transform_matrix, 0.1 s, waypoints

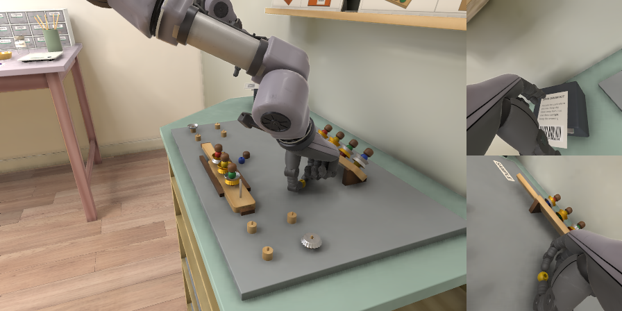R 451 -539 15, 0 0 -100, 95 31 0, 7, tips 15 31 108, 22 62 110, 5 43 75, -11 40 66, -27 37 60. L 623 -25 131, 0 0 -100, -100 0 0, 96, tips 15 12 123, 26 -105 124, 5 -106 125, -16 -106 122, -40 -102 103. Base. Camera 97 -961 351, 39 81 -45, 90 -44 -2
right matrix: -0.306 0.952 -0.002 0.451 0.952 0.306 -0.003 -0.539 -0.002 -0.003 -1.000 0.015; gripper: 0.007; thumb: 0.015 0.031 0.108; index: 0.022 0.062 0.110; middle: 0.005 0.043 0.075; ring: -0.011 0.040 0.066; little: -0.027 0.037 0.060
left matrix: 0.001 -1.000 0.001 0.623 -1.000 -0.001 0.001 -0.025 -0.001 -0.001 -1.000 0.131; gripper: 0.096; thumb: 0.015 0.012 0.123; index: 0.026 -0.105 0.124; middle: 0.005 -0.106 0.125; ring: -0.016 -0.106 0.122; little: -0.040 -0.102 0.103
base: 0.000 0.000 0.000

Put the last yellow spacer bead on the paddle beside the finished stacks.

right matrix: -0.301 0.954 0.000 0.451 0.954 0.301 -0.008 -0.539 -0.008 -0.003 -1.000 0.013; gripper: 0.003; thumb: 0.016 0.033 0.108; index: 0.022 0.056 0.110; middle: 0.005 0.043 0.074; ring: -0.011 0.040 0.067
left matrix: 0.000 -1.000 0.000 0.622 -1.000 0.000 0.000 -0.025 0.000 0.000 -1.000 0.130
base: 0.000 -0.001 0.001
